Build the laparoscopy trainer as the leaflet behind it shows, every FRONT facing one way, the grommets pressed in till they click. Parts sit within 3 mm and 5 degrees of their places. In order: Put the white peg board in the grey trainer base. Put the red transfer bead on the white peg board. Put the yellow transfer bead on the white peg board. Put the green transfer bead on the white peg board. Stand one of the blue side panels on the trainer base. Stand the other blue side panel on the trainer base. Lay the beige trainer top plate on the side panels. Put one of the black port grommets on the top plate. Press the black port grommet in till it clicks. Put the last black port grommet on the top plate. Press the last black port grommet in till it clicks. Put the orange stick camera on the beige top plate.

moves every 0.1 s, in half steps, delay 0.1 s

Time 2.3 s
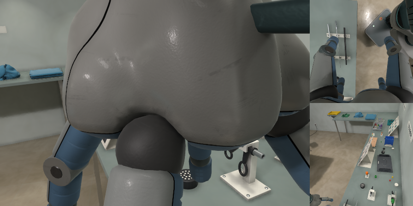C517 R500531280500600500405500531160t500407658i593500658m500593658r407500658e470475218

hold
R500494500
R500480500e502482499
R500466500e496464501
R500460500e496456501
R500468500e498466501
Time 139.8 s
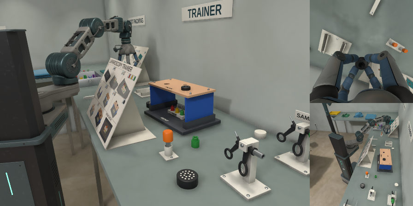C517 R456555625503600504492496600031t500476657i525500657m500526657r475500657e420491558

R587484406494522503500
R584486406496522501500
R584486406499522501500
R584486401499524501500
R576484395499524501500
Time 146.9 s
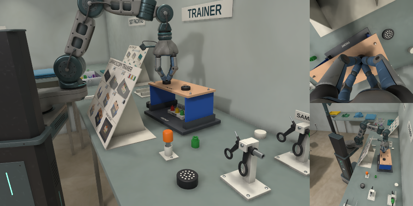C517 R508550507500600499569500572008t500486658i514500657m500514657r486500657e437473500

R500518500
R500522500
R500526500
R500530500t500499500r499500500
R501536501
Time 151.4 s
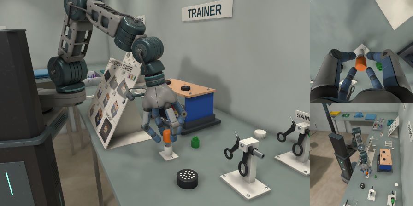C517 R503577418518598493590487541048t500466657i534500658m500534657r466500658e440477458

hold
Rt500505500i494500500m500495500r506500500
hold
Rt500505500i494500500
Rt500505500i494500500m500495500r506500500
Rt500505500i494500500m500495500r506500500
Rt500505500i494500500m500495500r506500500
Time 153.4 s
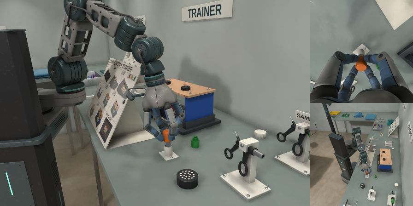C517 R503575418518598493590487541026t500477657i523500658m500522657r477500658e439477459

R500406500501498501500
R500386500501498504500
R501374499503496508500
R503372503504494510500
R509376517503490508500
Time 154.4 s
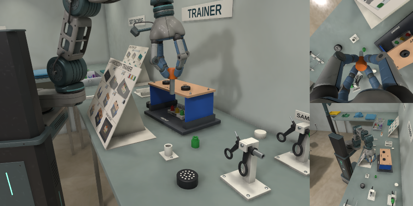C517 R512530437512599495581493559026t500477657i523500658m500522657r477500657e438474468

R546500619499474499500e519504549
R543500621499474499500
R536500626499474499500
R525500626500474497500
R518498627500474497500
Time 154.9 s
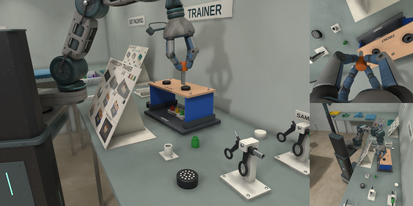C517 R522530468514599497565493576026t500477657i523500658m500522657r477500657e442475482

R516498629501474499500
R518502627501474499500
R515506619503476497500
R509510582504482499500
R504514538506490503500
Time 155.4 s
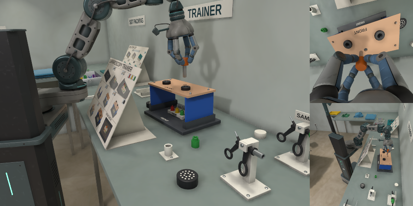C517 R526531499515599501547491588026t500477657i523500658m500522657r477500657e445477493

R501514507507498499500
R500512497507500493500
R496506499504500493500
Rt500513494i477499488m500481490r522499489
Ri477499488r522499489
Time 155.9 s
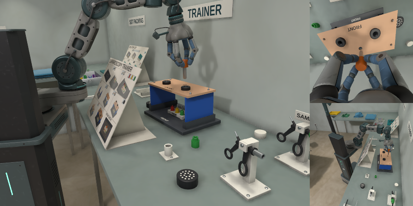C517 R527534500518598505546487588026t500477657i523500658m500522657r477500657e443475490

Ri477499488r522499489
Ri477499488r522499489
Ri477499488r522499489
Ri477499488r522499489
R500510497501500501500i477498488r522498489
R501520496i477498488r522498489
R501524496500500503500i477498488r522498489
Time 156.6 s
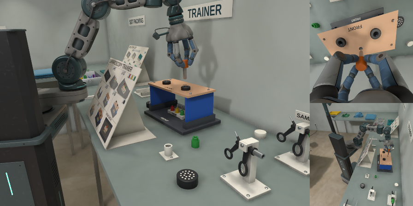C517 R527534500518598506546487588026t500477657i523500658m500522657r477500658e444476490

R499520499i477498488r522498489
R499512501i477498488r522498489
R500504500i477498488r522498489
Ri477498488r522498489
Ri477498488r522498489
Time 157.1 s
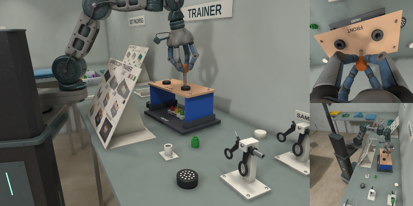C517 R527538499516598506546487588026t500477657i523500658m500522657r477500658e444476490

Ri477498488r522498489
R499502499i477498488r522498489
R499506499i477498488r522498489
R499510501501498501500i477498488r522498489
R499510501i477498488r522498489
R500510500i477498488r522498489
R500510500i477498488r522498489
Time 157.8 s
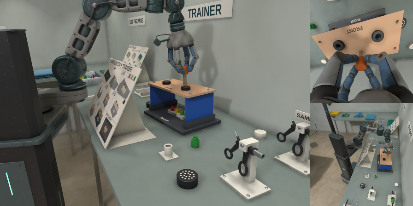C517 R527541499516599506545487588026t500477657i523500658m500522657r477500658e444476490

R500510500i477498488r522498489
R500510500i477498488r522498489
R499510499i477498488r522498489
R499510499i477498488r522498489
R500510500i477498488r522498489
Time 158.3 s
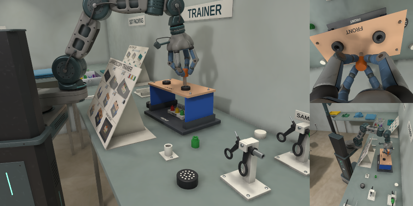C517 R527544499516599506545487588026t500477657i523500658m500522657r477500657e444476490

R500512500i477498488r522498489
R500512500i477498488r522498489
R500510500i477498488r522498489
R500508500t500512495i477498488r522498489
R499510501i477498488r522497489
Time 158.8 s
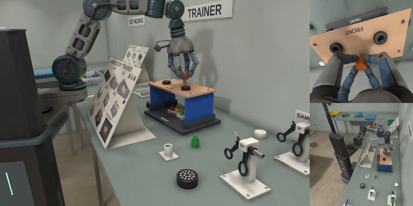C517 R527547499516599506545487588026t500477657i523500658m500522657r477500658e445476490

R499510501i477497488r522497489
R499510499i477497488r522497489
R500510500i477497488r522497489
R500510500i477497488r522497489
R500510500i477497488r522497489
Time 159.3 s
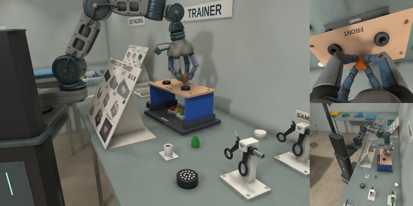C517 R527549499516599506545487588026t500477657i523500658m500522657r477500658e445476490

R500510500i477497488r522497489
R499510501i477497488r522497489
R499510501i477497488m501481490r522497489
R500508500i477497488m501481490r522497489
Ri477497488m501481490r522497489
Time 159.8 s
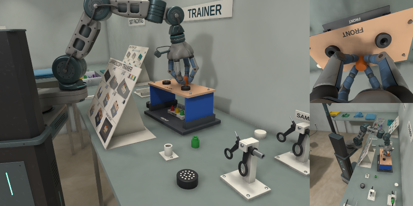C517 R527552499516599506545487588026t500477657i523500658m500522657r477500658e445477491

Ri477497488m501481490r522497489
Ri477497488m501481490r522497489
Ri477497488m501481490r522497489
Rt500510496i482498491m500485493r517497492
Rt500503499i494499498m500495498r506499498
Rt500499500i501500500m500501500r499500500
Rt500497500i503500500m500503500r497500500
Rt500495500i505500500m500505500r495500500
hold
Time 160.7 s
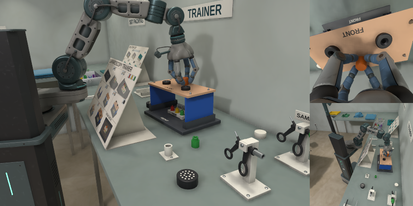C517 R527552499516599506545487588032t500474657i525500658m500525657r475500658e445477491

Rt500498500i504500500r496500500
hold
Rm500501500
Rt500499500m500501500
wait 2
R497476500
R493452499t500494500i506500499m500506500r494500499
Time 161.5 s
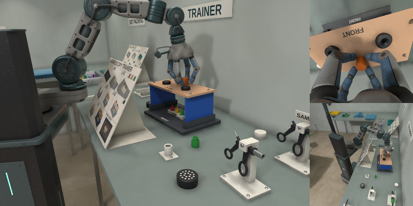C517 R527552499516599506545487588040t500470657i530500658m500529657r470500658e445476490

R466436495499500504500t500490500i510500499m500510500r490500499
R433434490497502508500
R409436489494500511500i505500500m500506500r495500500e435468495
R398442489494500514500
R397448488494500511500
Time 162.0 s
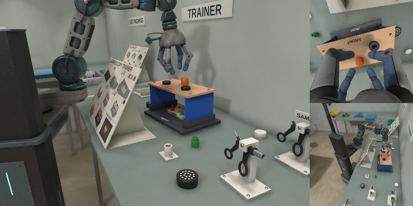C517 R515537498512599504546491588058t500461657i539500657m500538657r461500657e435471490

R402454488494500506500
R421462492496500501500
R443474495497500497500
R470488496
hold
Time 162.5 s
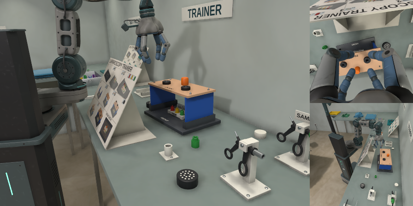C517 R493527495509600501546495589060t500460657i539500657m500540657r461500657e415466491

hold
R501500499
hold
hold
hold
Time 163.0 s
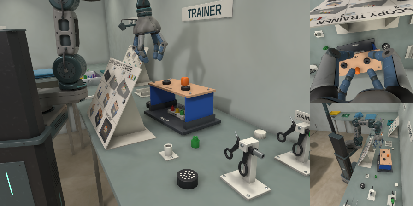C517 R492526495509600500546495589060t500460657i539500657m500540657r461500657e414466491

hold
hold
hold
hold
hold
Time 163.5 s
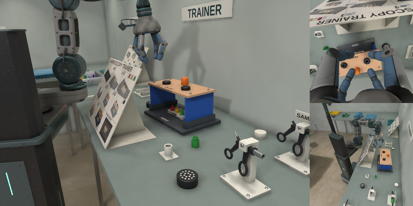C517 R492526495509600500546495589060t500460657i539500657m500540657r461500657e414466491

hold
hold
hold
hold
hold
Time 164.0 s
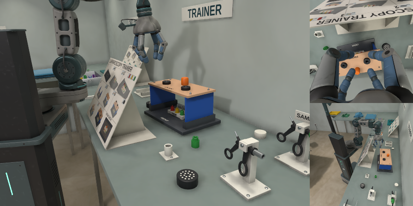C517 R492526495509600500546495589060t500460657i539500657m500540657r461500657e414466491

done
